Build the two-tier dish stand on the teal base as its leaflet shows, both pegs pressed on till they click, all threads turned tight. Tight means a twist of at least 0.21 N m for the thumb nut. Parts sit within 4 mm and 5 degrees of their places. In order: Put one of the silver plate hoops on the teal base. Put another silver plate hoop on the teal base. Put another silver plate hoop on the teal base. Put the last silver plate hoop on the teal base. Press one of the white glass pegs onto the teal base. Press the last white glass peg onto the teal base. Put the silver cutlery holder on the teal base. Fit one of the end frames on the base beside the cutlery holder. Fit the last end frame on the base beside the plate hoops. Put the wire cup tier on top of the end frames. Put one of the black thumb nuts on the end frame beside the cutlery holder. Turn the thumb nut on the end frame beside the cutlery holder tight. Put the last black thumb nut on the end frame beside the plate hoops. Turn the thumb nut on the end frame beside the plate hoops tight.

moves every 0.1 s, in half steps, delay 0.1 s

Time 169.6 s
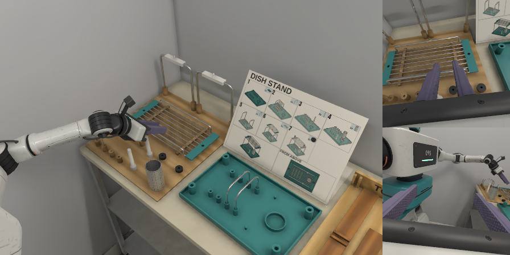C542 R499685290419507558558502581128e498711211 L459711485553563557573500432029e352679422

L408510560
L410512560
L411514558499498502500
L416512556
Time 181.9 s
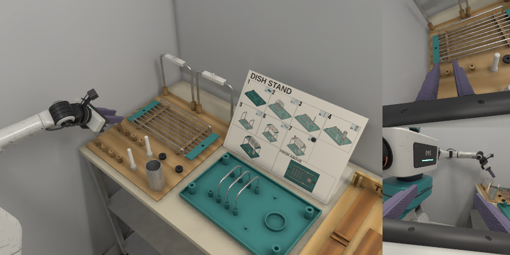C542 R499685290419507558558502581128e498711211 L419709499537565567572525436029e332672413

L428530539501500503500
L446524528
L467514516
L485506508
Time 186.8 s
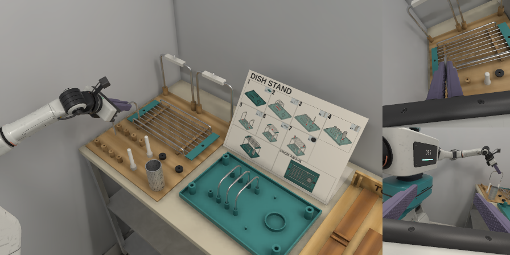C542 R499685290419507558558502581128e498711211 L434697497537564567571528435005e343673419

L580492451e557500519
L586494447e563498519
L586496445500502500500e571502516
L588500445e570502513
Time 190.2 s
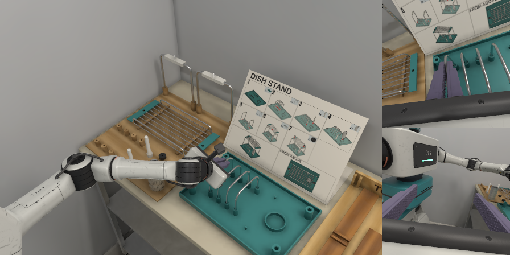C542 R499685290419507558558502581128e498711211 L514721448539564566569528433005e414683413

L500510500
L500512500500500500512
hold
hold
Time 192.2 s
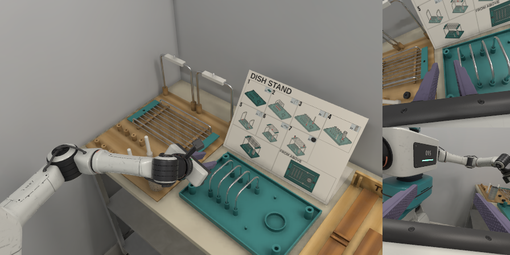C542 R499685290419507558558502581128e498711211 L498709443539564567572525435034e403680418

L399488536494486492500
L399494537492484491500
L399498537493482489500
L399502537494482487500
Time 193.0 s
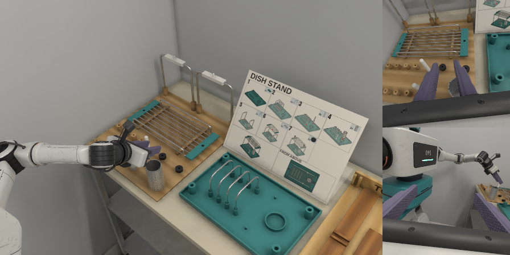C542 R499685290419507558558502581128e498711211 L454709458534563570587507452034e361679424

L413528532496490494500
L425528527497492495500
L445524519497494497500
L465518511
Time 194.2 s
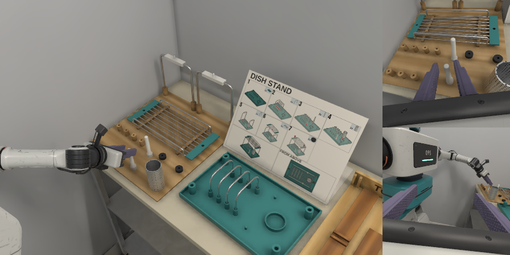C542 R499685290419507558558502581128e498711211 L433723468532564570591500459034e337675416

L505528510501500498500
L503516505
L501508503
hold
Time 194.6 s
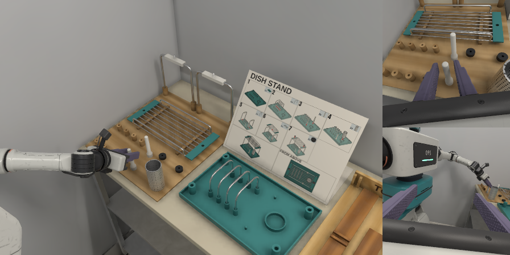C542 R499685290419507558558502581128e498711211 L434728470532563571591500459034e338676417

L500502500
L500500500500500500466
L500500500
hold
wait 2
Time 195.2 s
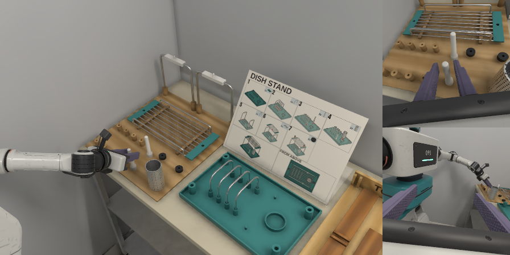C542 R499685290419507558558502581128e498711211 L434729470532563570591500459024e338677417

hold
L500498500
L500486500
L503470499
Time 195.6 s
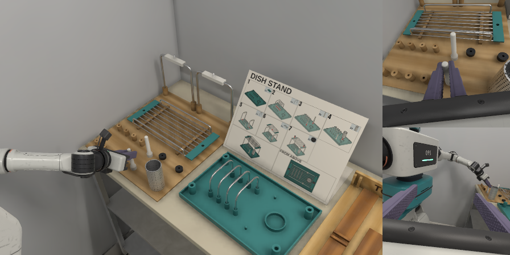C542 R499685290419507558558502581128e498711211 L434728470532563570591500459012e338676417

L510460495
L523452493
L545444486
L561436481e563504526
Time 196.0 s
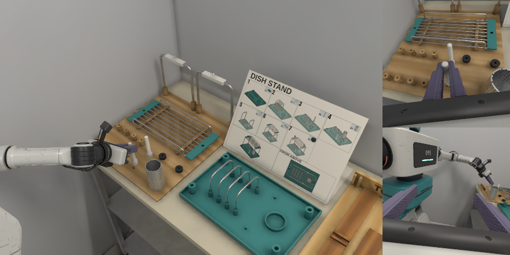C542 R499685290419507558558502581128e498711211 L438719469532563570591500459012e340676417

L568432479e576500526
L571428478502502501500e577502522
L567436478
L559442482500502500500
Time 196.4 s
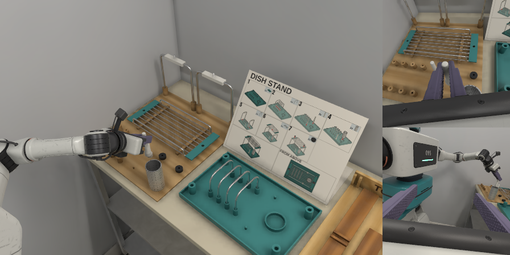C542 R499685290419507558558502581128e498711211 L453704464532563570591500458012e356677423

L543456485
L527472490
L514488496
hold
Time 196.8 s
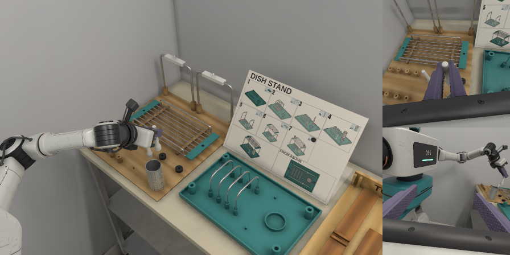C542 R499685290419507558558502581128e498711211 L462695461533564570590500457012e368676425

hold
hold
L515498494
L533496490
L557494481500502500500
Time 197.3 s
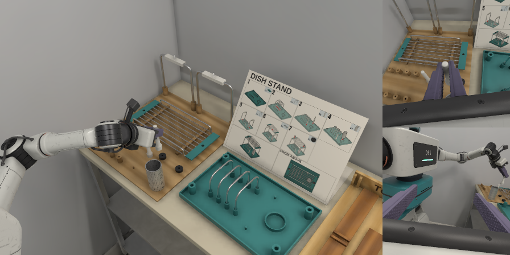C542 R499685290419507558558502581128e498711211 L463695461533564570590500457012e370676425

L578492476
L591492469501504498500
L598494466501508498500
L602494467503512499500
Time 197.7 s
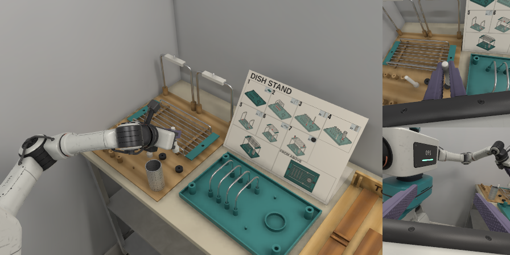C542 R499685290419507558558502581128e498711211 L479694456534564569590500456012e387676424

L602498467502512501500
L603500465500514500500
L603500465501518498500
L603502465501520498500
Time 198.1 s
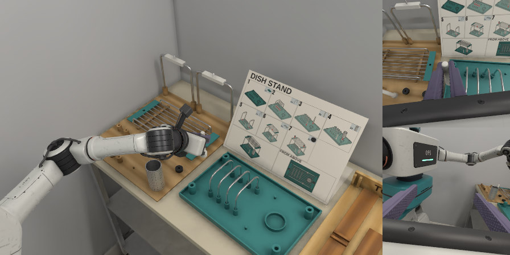C542 R499685290419507558558502581128e498711211 L502693449539564566586501448012e405674418

L603504465501520498500
L603504465501520498500
L603504465501520498500
L603506465501520498500
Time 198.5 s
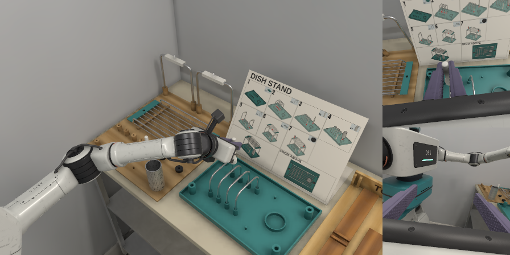C542 R499685290419507558558502581128e498711211 L525694441549564560577501436012e421673409

L601514464501520498500
L594532466501524498500
L582554471501528498500
L558578479501528498500
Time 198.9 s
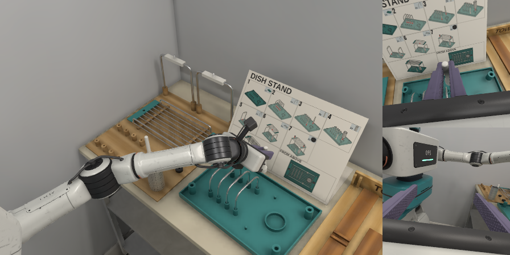C542 R499685290419507558558502581128e498711211 L547698434557564551566501425012e435671394

L534590486501524498500
L516586495501520498500
L505570497501514498500
L500550500498508499500
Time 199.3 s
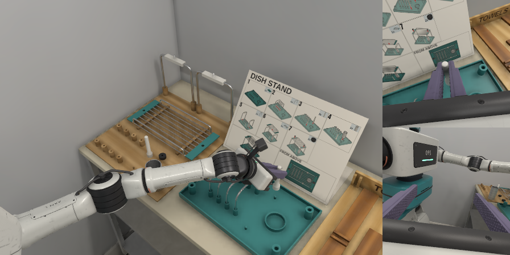C542 R499685290419507558558502581128e498711211 L556716430566564540552501414012e438679390

L499532502498504499500
L500516500
hold
hold
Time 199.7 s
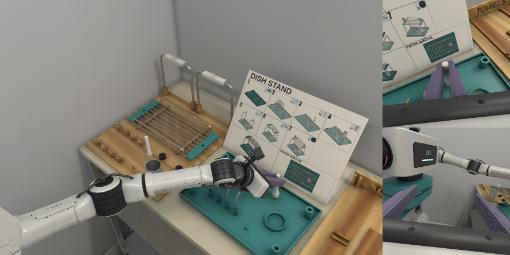C542 R499685290419507558558502581128e498711211 L556724430568563537548500412012e436683391

hold
L500504500
L501510498
L501514498
L500512500
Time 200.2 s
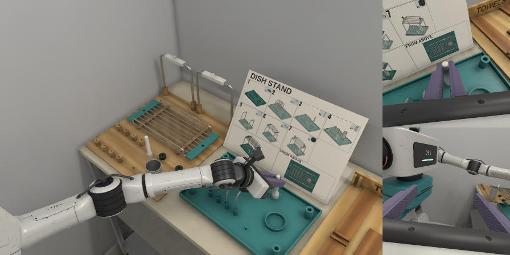C542 R499685290419507558558502581128e498711211 L556725430568563537548500412012e436684391

L500516500
L500520500
L500522500
L500524500
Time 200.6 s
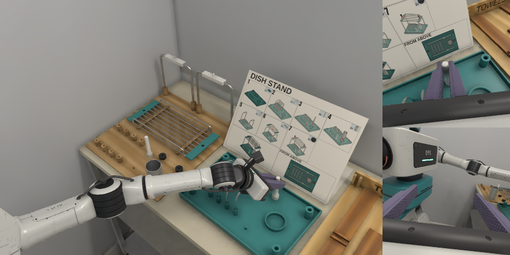C542 R499685290419507558558502581128e498711211 L556726430568563538548500412012e436684391

L500528500
L500530500
L500526500
L500512500
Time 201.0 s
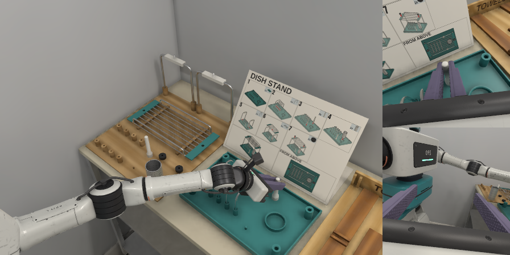C542 R499685290419507558558502581128e498711211 L556728430568562538548500412012e436685390

L500506500
L500502500
hold
hold
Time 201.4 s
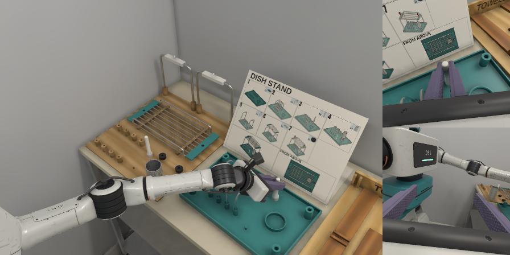C542 R499685290419507558558502581128e498711211 L556728430568563537548500412012e436685390

L498500499500500500518
hold
hold
hold
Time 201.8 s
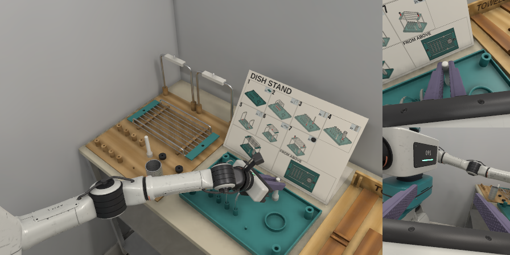C542 R499685290419507558558502581128e498711211 L556728430568563538548500412016e436685391

L500500500
hold
hold
hold
hold
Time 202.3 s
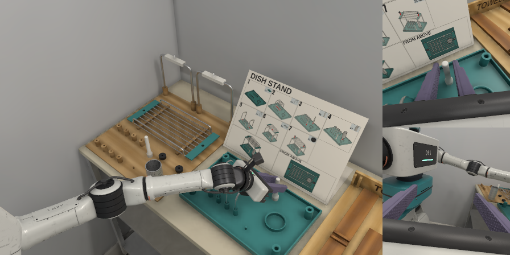C542 R499685290419507558558502581128e498711211 L556728430568563537548500412030e436685391

L495486496
L487468494
L480446491
L472434490499500502504
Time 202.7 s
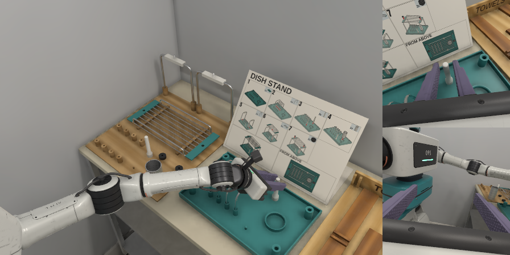C542 R499685290419507558558502581128e498711211 L554723429568563538548500412030e434685393

L452438505499498502500
L432452521498494499500
L417470539498492499500
L410482548499490502500
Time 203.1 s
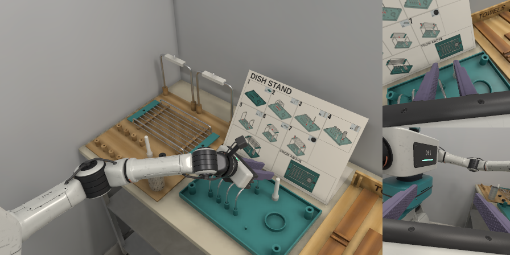C542 R499685290419507558558502581128e498711211 L542711431567563539551500414034e425682404

L405488550499488502500
L404490552497488501500
L404494554497486501500
L404496554499484502500
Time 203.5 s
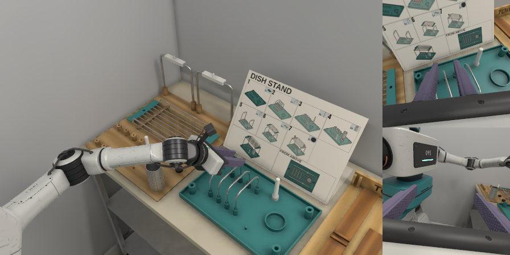C542 R499685290419507558558502581128e498711211 L521708442563563545558500419034e408683416

L404498552499482502500
L402500553499480502500
L402502553499480502500
L402504553497480501500e427488515
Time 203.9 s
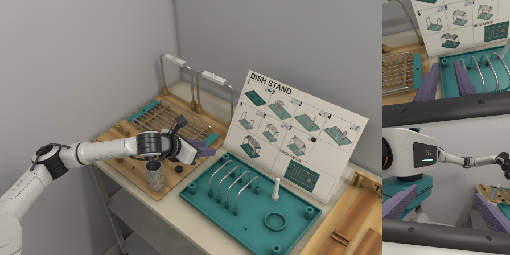C542 R499685290419507558558502581128e498711211 L499707453556564553569500428034e391683422

L404506554497480501500e427490511
L404508552499482502500
L405514550499484502500
L405516550499484502500
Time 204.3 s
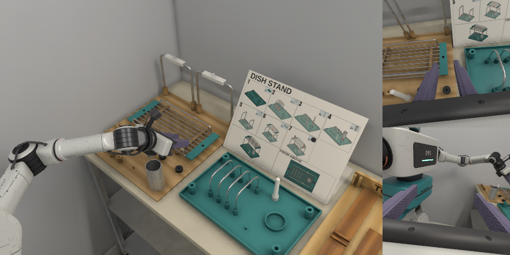C542 R499685290419507558558502581128e498711211 L478709464548564560578500438034e374682424

L405520550499486502500
L407522549499488502500
L415524545499490502500
L426524538500492500500
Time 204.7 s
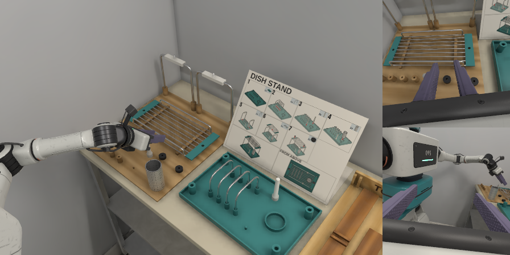C542 R499685290419507558558502581128e498711211 L457713475541565564584500446034e357681423

L444518528500494500500
L464512518
L484508509499498502500
hold
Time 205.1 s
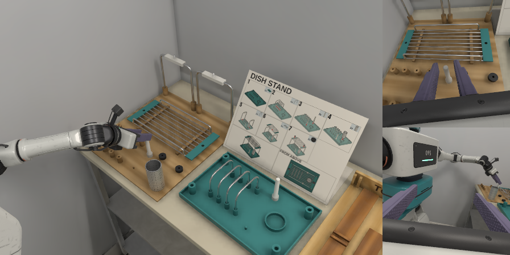C542 R499685290419507558558502581128e498711211 L446717481539565566586500449034e347679420

L500500500
hold
L500500500
L503512503
L506524508
